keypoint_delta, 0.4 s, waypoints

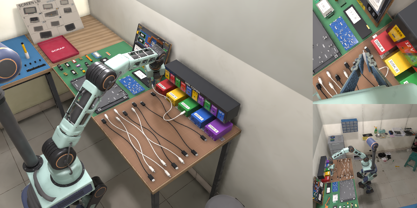R -35 970 1183, -10 94 33, 96 0 29, 10. Base. Camera 1082, -1 69 72, 100 1 0

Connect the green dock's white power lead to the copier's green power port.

R517478474546500514529500490 B500500500
